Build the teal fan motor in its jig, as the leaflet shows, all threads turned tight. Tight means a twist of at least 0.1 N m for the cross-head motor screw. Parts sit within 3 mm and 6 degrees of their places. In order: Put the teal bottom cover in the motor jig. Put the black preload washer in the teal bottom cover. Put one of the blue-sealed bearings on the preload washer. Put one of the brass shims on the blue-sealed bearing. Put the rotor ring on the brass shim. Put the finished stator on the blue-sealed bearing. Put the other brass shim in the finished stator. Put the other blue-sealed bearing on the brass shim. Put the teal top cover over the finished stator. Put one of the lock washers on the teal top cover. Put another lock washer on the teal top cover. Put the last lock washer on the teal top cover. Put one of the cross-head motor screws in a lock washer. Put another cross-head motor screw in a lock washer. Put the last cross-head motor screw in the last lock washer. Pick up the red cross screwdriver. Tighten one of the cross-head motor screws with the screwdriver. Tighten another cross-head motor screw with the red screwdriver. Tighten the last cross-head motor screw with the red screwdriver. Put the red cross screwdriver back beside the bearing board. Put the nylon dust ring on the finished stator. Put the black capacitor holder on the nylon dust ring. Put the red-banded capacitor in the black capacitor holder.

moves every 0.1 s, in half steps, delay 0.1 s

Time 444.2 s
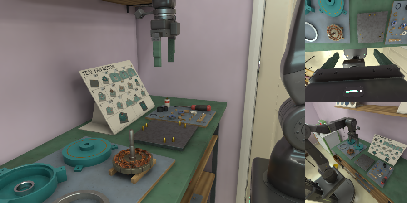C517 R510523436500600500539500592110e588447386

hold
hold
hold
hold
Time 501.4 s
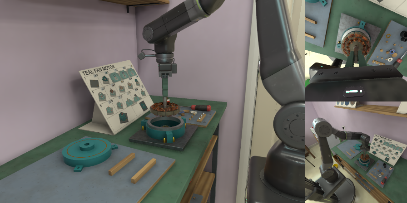C517 R512559469500600500501500600012e565453408

R501500498
R501496498
hold
hold
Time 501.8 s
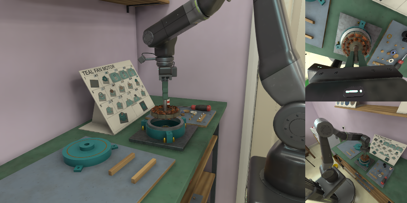C517 R512562469500600500501500600012e564454409

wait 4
R501490496
hold
hold
hold
R501504498
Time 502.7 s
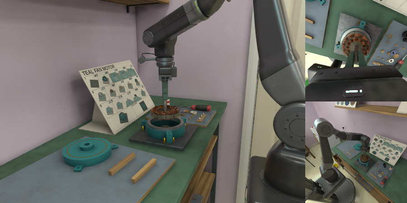C517 R512562469500600500501500600012e564454409

R501520498
R503528495
R501522498
R503512497
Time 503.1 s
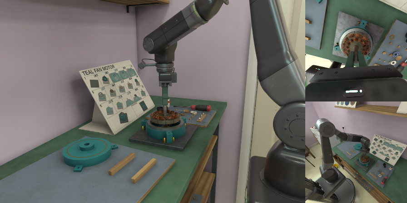C517 R512568468500600500501500600012e562455411

R501504498
R501500498
R501500498
R501496498
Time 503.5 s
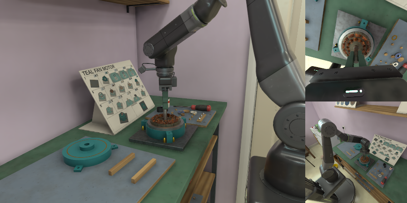C517 R512572468500600500501500600012e560456412

R501492498
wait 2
R501494498
R501498498
R501500498
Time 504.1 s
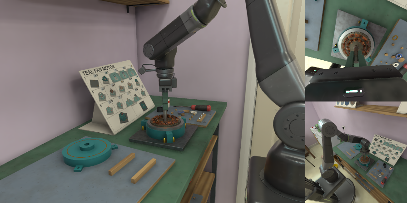C517 R512572468500600500501500600012e559456413

R501498498
R501496498
hold
hold
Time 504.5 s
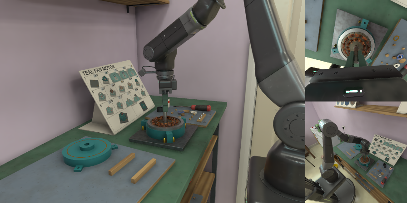C517 R512574468500600500501500600012e558457413

R501500498500500500510
hold
hold
hold
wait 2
